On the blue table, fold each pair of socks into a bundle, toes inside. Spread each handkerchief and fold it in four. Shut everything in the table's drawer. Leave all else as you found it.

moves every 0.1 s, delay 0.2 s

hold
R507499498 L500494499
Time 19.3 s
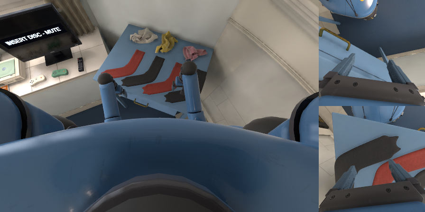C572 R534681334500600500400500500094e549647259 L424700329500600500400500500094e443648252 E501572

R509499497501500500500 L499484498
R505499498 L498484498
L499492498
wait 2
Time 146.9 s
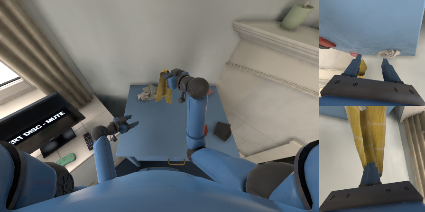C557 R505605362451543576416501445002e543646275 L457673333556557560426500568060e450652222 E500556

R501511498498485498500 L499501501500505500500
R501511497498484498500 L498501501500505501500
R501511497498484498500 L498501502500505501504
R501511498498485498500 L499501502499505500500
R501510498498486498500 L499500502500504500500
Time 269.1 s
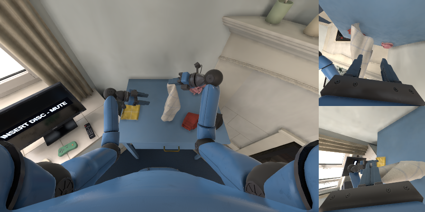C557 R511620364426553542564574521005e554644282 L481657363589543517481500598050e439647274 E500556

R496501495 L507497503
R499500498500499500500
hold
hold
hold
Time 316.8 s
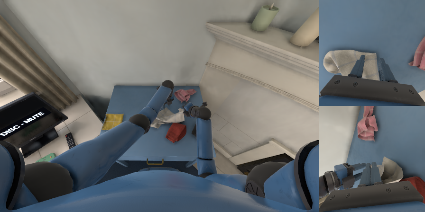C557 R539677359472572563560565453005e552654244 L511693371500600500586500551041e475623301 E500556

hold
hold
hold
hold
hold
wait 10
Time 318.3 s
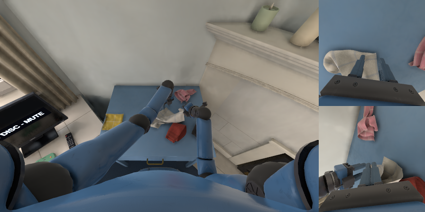C557 R539677359472572563560565453005e552654244 L511693371500600500586500551041e475623301 E500556

hold
hold
hold
hold
hold
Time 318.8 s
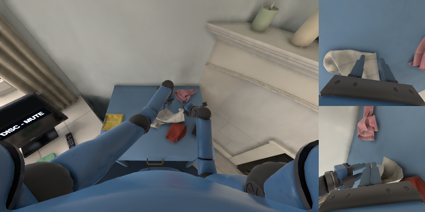C557 R539677359472572563560565453005e552654244 L511693371500600500586500551041e475623301 E500556

hold
hold
hold
hold
hold
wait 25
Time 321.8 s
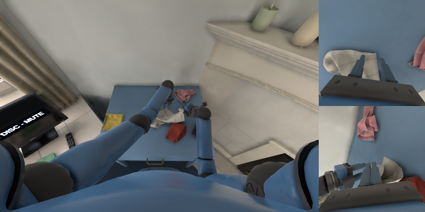C557 R539677359472572563560565453005e552654244 L511693371500600500586500551041e475623301 E500556

hold
hold
hold
hold
hold
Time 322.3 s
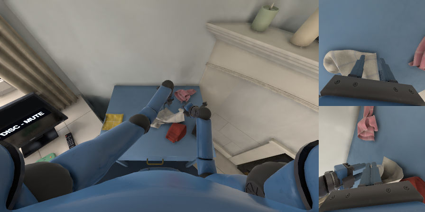C557 R539677359472572563560565453005e552654244 L511693371500600500586500551041e475623301 E500556

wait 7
R497499491497501499500 L501499500
R494498481494503499500 L502498499500501500500
R492497475492504499500 L503497499500502500500
R491497472490504499500 L503497498500503500500
R491498473489504498500 L504497498
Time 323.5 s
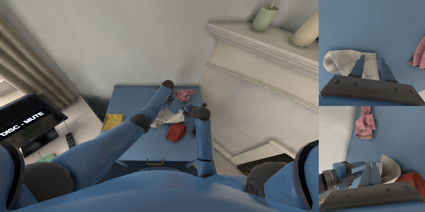C557 R538676355474575561559562449005e552654242 L511693371500600500587500550041e475622300 E500556

R492500475490504498500 L506499498500502500500
R493501479492504499500 L510499497500506499500
R495501482493503499500 L514500495500509500497
R496502484494503499500 L521500492500510500500
R496504485494504500500 L526500489501510500500
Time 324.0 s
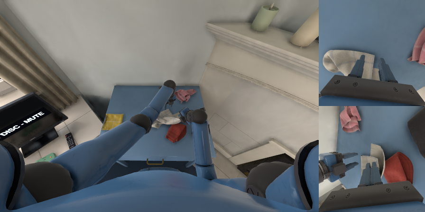C557 R533676341481585549556550434005e552654238 L514692370500600500590500544041e477622300 E500556

R497504487495504500500 L529500488500509500500
R498503488495503499500 L528501488500509500500
R497503490496502499500 L525500490500507499500
R497503493497502500500 L519500491500506500500
R499501496 L510499496
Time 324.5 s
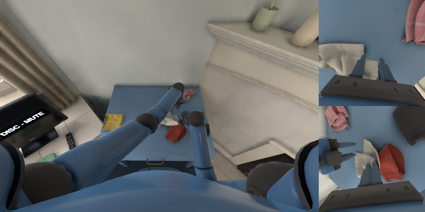C557 R532677333485590541552542426005e553654236 L528692365500600500596500527038e485618300 E500556

R500500498499500500500
L500500500
hold
hold
hold
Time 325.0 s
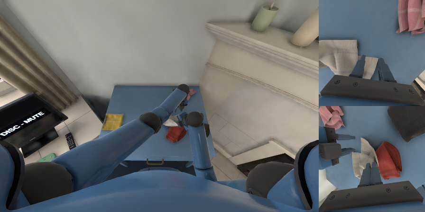C557 R531678331486591538551540424005e553654236 L533692363500600500598500522038e488616299 E500556

hold
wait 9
R500500500502498502500 L504504495501500500500
R500500500505496504500 L507509489502500500500
R501500500507494505500 L509513487503501500500
R501500499508492506500 L509515488504501501500
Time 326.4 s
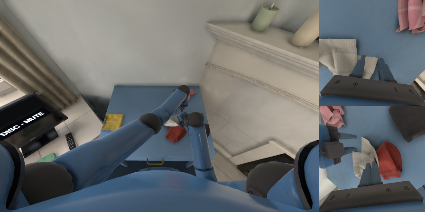C557 R531678331483590539552542426005e553654235 L534694361500600501598500522038e488617298 E500556

R501500499508493507500 L506517491
R501501499506494507500 L503517495
R500501499503496505500 L502510498
L501503500
hold
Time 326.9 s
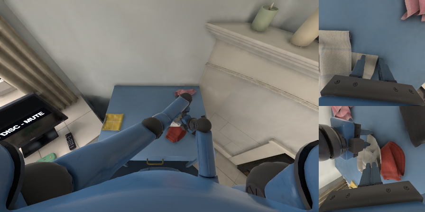C557 R532679331467582547554557438005e553653227 L537702356499600505598500521038e490619295 E500556

hold
hold
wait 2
L500501500
L499502500500500500493
L498502500
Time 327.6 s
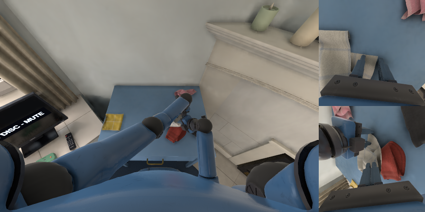C557 R531679331466582547554558439005e552653227 L538703356499600505598500521038e490618295 E500556

L497501499500500500487
L496500498
L497500499500500500490
L497501499
L496501499500500500493
